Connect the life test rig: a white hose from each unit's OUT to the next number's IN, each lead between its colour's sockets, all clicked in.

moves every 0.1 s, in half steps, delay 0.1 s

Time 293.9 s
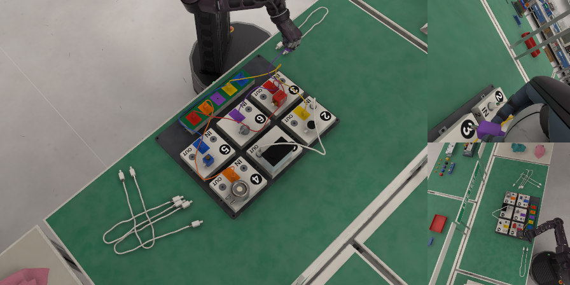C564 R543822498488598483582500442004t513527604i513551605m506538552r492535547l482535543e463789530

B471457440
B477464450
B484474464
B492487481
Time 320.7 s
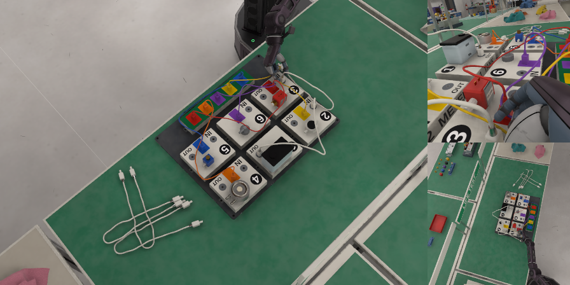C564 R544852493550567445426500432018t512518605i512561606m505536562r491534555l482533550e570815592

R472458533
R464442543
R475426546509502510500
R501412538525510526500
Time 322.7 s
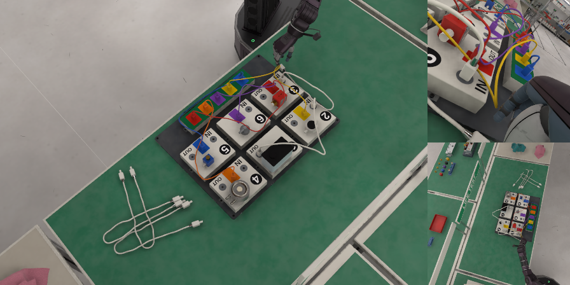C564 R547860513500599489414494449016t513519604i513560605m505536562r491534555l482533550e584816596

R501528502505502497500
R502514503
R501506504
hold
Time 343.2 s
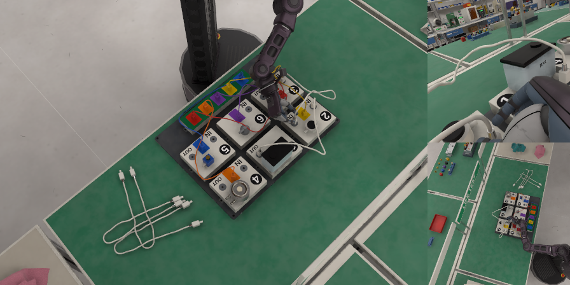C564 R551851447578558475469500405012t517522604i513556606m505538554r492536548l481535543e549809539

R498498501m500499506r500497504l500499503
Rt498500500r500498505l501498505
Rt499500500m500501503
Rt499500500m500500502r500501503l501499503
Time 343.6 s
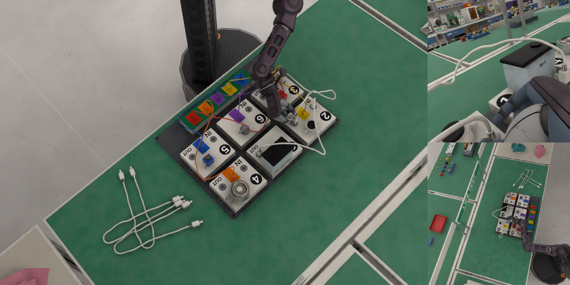C564 R551851447578558475469500405010t514523604i513556606m505536559r492533553l482533547e549809539

Rm500500502r500500502
Rm500500502
Rm500500502
hold
R499498503t500504500i501493500
R499498506
R502498506t500504500i501493499
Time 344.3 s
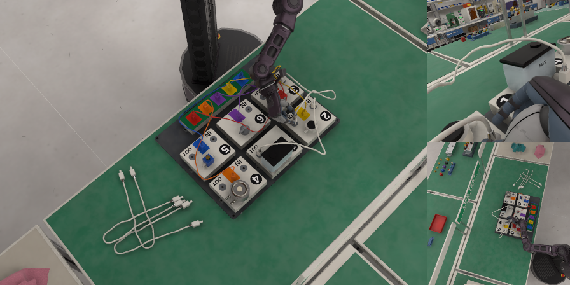C564 R551851447578558475469500405007t513525604i513553606m505536562r492534556l482532550e549809539

Rt499504500
Rt500504500i500498500
R499498503t500504499i500495499
Rt502521491i504478490m500500498r500500498l500501499
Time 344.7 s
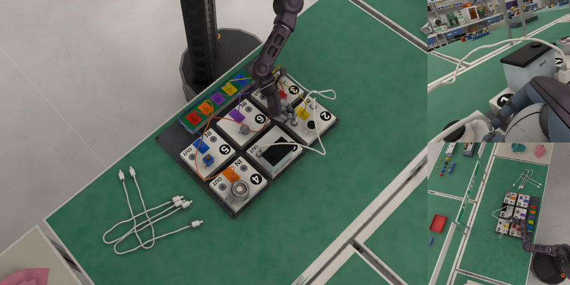C564 R551851447578558475469500405001t513529605i514548606m505536562r492534556l482532550e549809539

R502500503t505536479i508464476m500500497l500500498
R504504502t504532483i507468480r500500497l501500498
R504508502t504527486i506472483m500500497l501500498
R502512503t503522490i505475487m500500497r500500498l501500498
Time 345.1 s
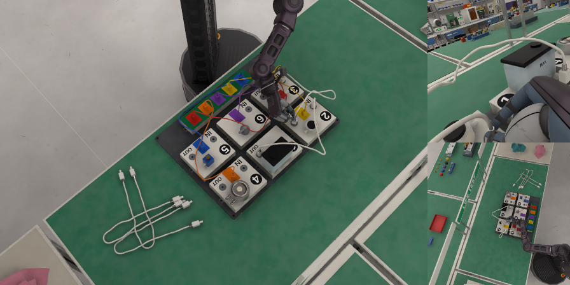C564 R551851447578558474469499405000t513532603i514546605m505537560r492534553l483533548e549809539

R502514503t502517493i504480491r500500498l500500498
R501516502t500512496i502485494m500500497r500500498l500500498
R504518502t500508498i502488496r500500498l500500498e497500495
Rt499506498i501491497m500500497r500500498
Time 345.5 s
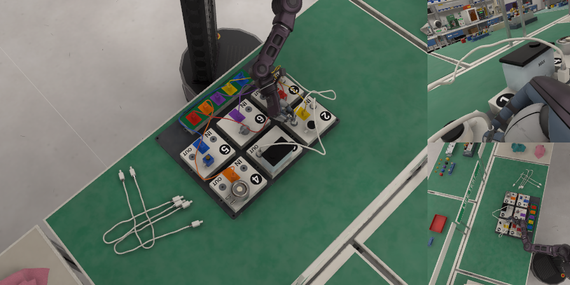C564 R550851447578557474469499405000t514530604i514546605m505537556r492533551l483533545e549809539

R507518503t499505498i501493498r500501498l500501499
Rt499505499i501495499m500501499l500501500
Rt499504499i501497499m500500501r499502500l500501501
Ri500497499m500500503r499501502
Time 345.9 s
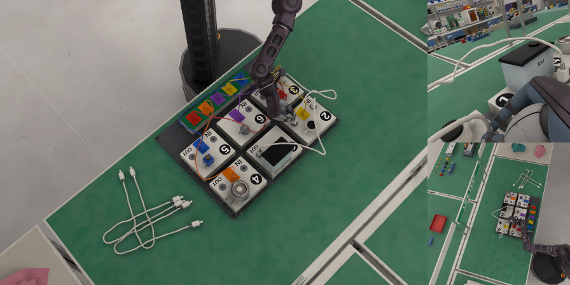C564 R550852447578557474469499405000t515528605i515544605m505537554r492534549l482534545e548809538

Rt498504499i499498499l500500502
Rt498503499m500500503r500499502
R508514502i499499500m500500503r500499502l500499502
R510514501
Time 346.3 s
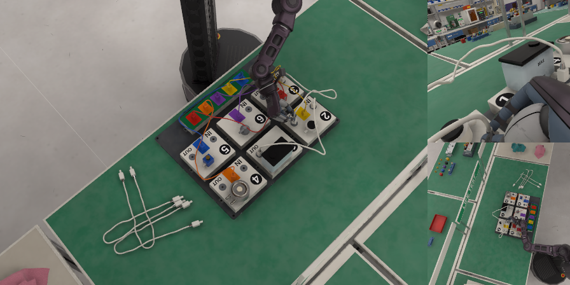C564 R550852447578557474469499405000t514528605i514545605m505537558r491534551l482534546e549809538

R511512498t499506499i500497499
R511512498t499506499
R511510498t499505499i500499499m500500499
Ri500499500
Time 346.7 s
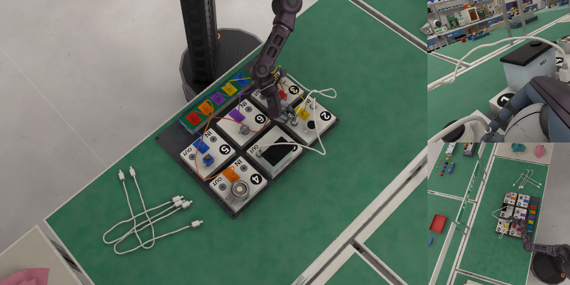C564 R551852446578557474469500405000t514527605i514544605m505537559r491534552l482533547e549809538

R506512501t499504499i500499500m499500500
R504514502t499505499i500498500m500500501
R504518502
R504522502t498504499i500499500
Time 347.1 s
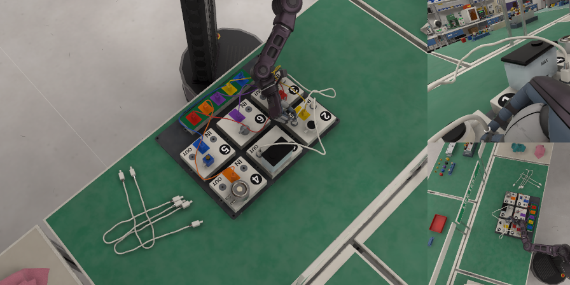C564 R552852446578557474469499405000t515527605i515544605m505537559r491534552l482533547e549809538

Rr500500501
Ri499500500l501500501
R507514503t498503499
Rm500500501r500500501
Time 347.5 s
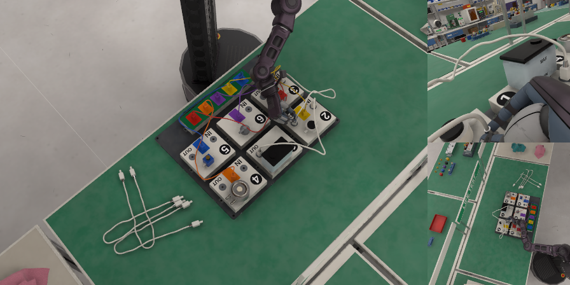C564 R551853446578557474469499405001t515527605i515544605m505537560r491534553l482533548e548809538

hold
R505512504t499502500
R503506508t500501500m500500499
R503500508t500498500i500502500m500500499r500500499
R503494505t500495500i500504500
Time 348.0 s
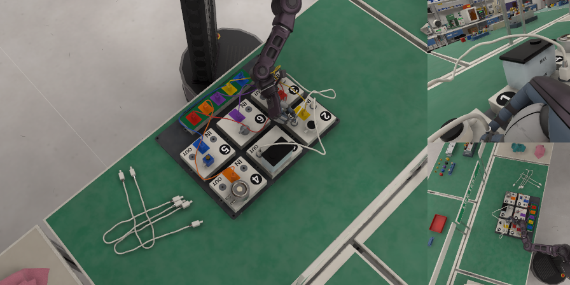C564 R551853447578557474469499405001t515527605i514545606m505537560r492534554l482533548e548809538

R494486506t500490500i500511500m500500501r500499500
R480474509t499493500i499515499r500500501l500500501
R461458514t498496499i499511499m500500502r500500502
R446440520i499505500
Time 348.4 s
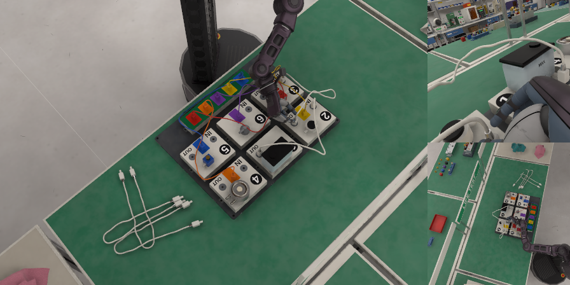C564 R550850447578558475469500405013t515520605i514555606m505537560r492533554l482533549e550809539

R449420520i499500500l500500501e510476486
R470400513t499500500m500500501e517460482
R489408505e515460483
R498452501
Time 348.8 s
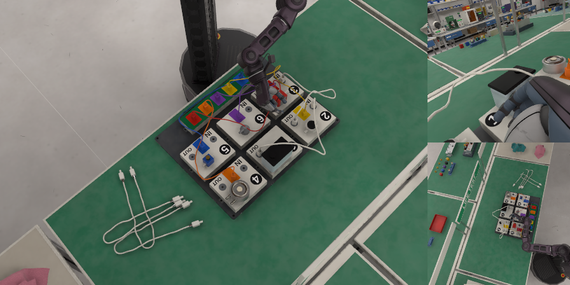C564 R540834450578558475469500405016t513519604i513560605m506537562r492534555l482533550e552804537

R501488502
hold
hold
R499498503
hold
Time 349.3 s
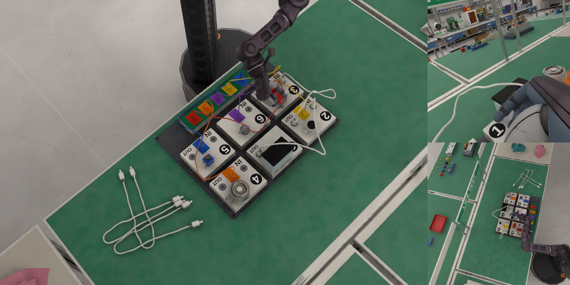C564 R540827450578558475469500405016t513519604i513560605m506537562r492534555l482533550e553801536

B498497500
B494491500
B489483500
B485475499
B481469499
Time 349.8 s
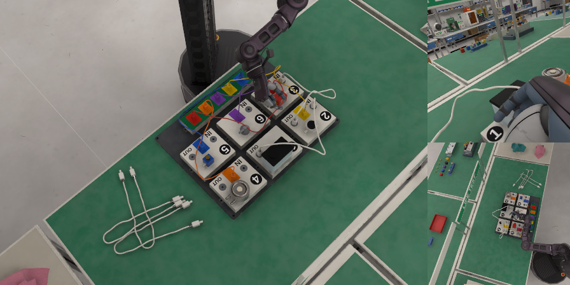C564 R538827448577558475469500405016t513519604i513560605m506537562r492534555l482533550e550801533

B477463499
B473458499
B469452499
B467448499
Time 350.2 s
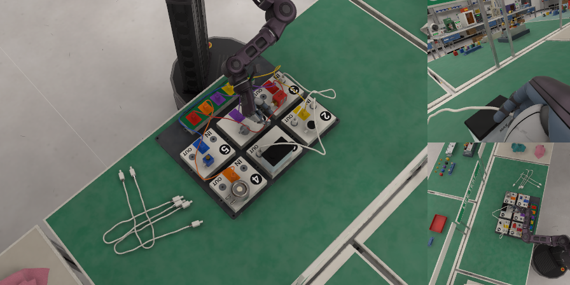C564 R523827431577558475469500405016t513519604i513560605m506537562r492534555l482533550e534801513

B466445499
B464443499
B462441499
B462441499
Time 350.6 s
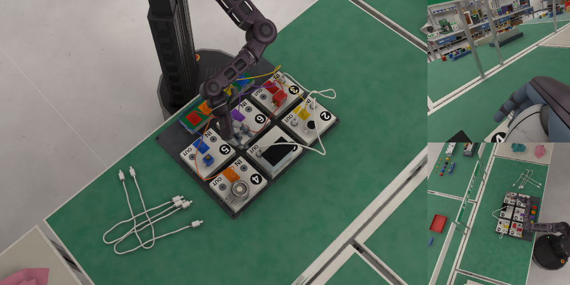C564 R505828408577558474469500405016t513519604i513560605m506537562r492534555l482533550e516801491

B463442499
B464443499
B465445498
B467448498
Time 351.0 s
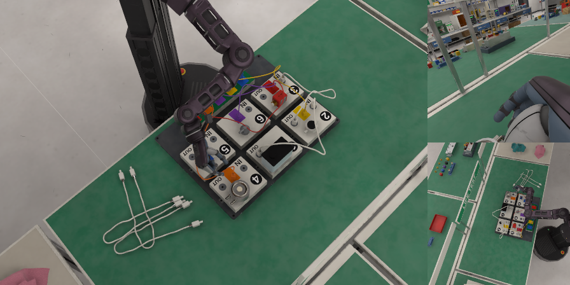C564 R487828388577558474468500405016t513519604i513560605m506537562r492534555l482533550e501801474

B470453499
B474458500
B477462499
B481469499
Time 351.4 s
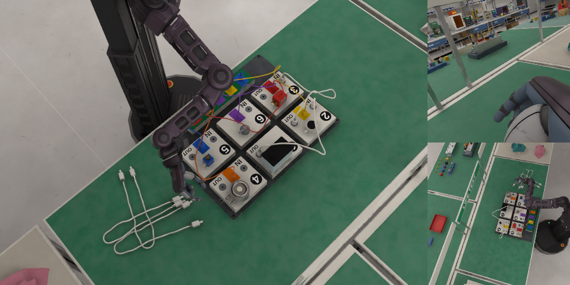C564 R469827367577558474468500405016t513519604i513560605m506537562r492534555l482533550e483801451

B484476499
B489483500
B494490500
hold
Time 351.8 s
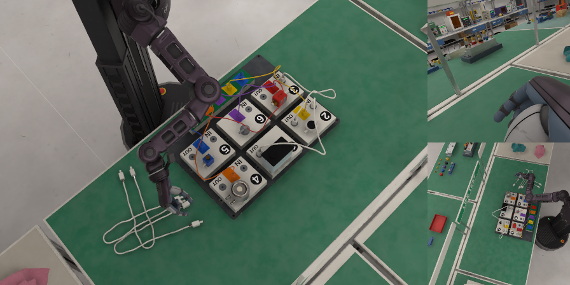C564 R461827359577558474468500405016t513519604i513560605m506537562r492534555l482533550e476801444

hold
hold
hold
hold
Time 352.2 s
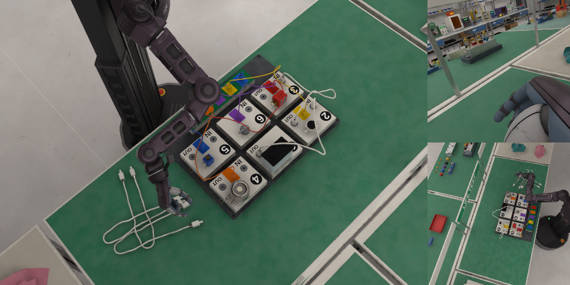C564 R462827359577558474468500405016t513519604i513560605m506537562r492534555l482533550e476801444

R496502508485496503500
R491504516470492506500
R488508522460486508500
R482514527453480510500e456580535
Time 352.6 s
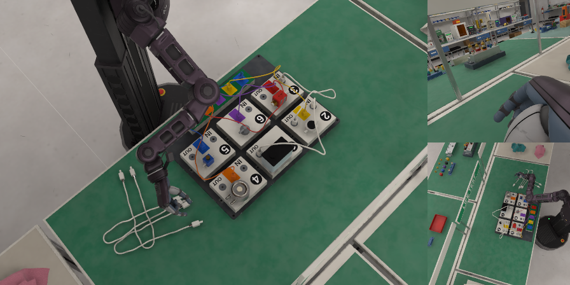C564 R461828360577556470471489405016t513519604i513560605m506537562r492534555l482533550e475804446

R476526533453474510500e427600542
R468540538458468509500e404600543
R461558543479462512500e379590536
R460572544501458516500e368572526
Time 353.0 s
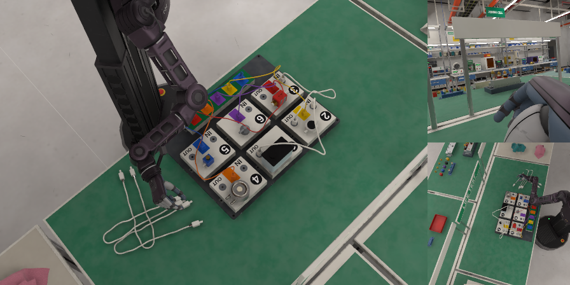C564 R456833366579551467490457410016t513519604i513560605m506537562r492534555l482533550e461823454

R465572538522462522500e370548518
R472564531534468525500e376528509
R480558523539474529500e384512499
R483552518539476529500e396496488
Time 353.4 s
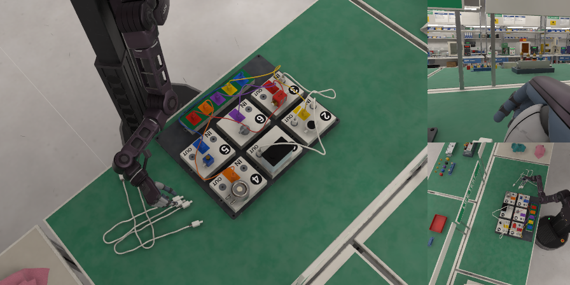C564 R448849374576565496521469407016t513519604i513560605m506537562r492534555l482533550e434835458

R487542513533480528500e414486480
R491530511526486524500e438482479
R496516508513492513500e467488486
hold
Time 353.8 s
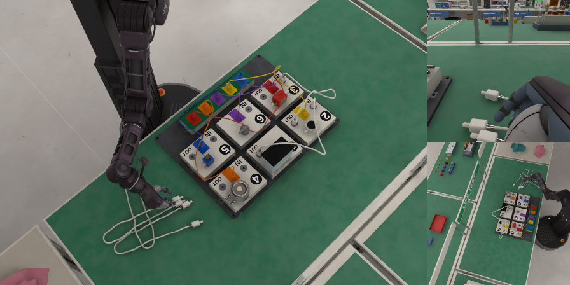C564 R444859378559577525539500408016t513519604i513560605m506537562r492534555l482533550e415832454

hold
R503498501
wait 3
R503500501
hold
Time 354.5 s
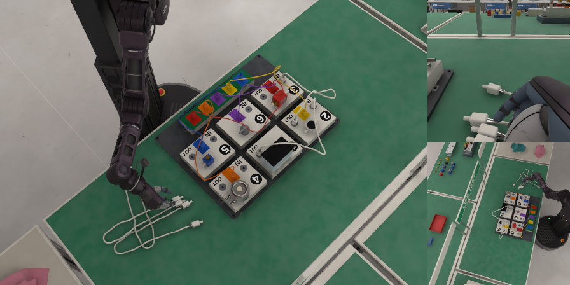C564 R444860378559577525540500408016t513519604i513560605m506537562r492534555l482533550e415832454

hold
hold
R487516509499500503500e482500505
R475532512e467500512
R480536509e471498510
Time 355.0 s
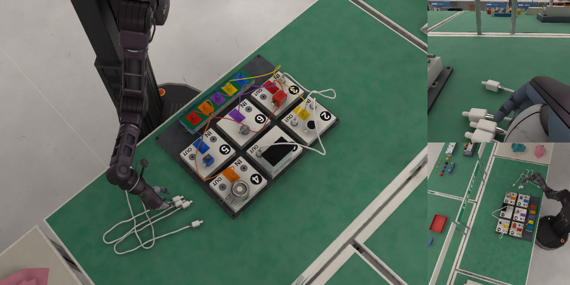C564 R442863379558578525540500408016t513519604i513560605m506537562r492534555l482533550e411832455

R493528504e483498504
R499518503e488498501
R503508501e490496499
R505502497e491494494
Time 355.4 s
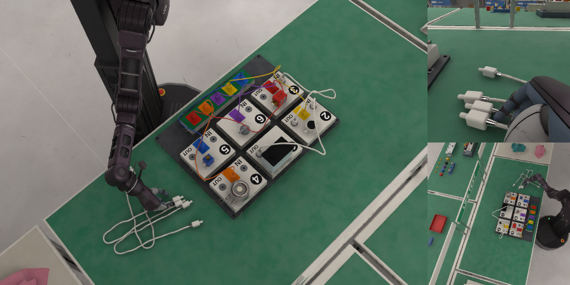C564 R441868380558578525540500408016t513519604i513559605m506537562r492534555l482533550e408832456

R507500493e492492491
R508500490e492490488
R507498488e494490487
R507498488e498490487
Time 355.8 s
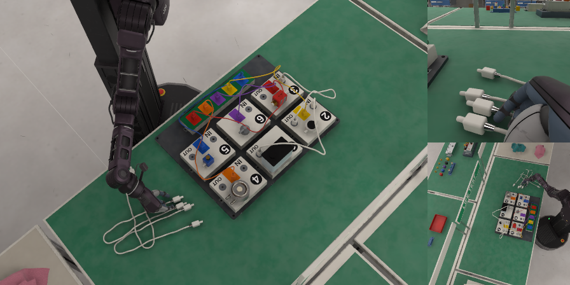C564 R442868378558578525540500408016t513519604i513559605m506537562r492534555l482533550e407831454

R506498491
R507498496
R504496499
R501486502e488496501
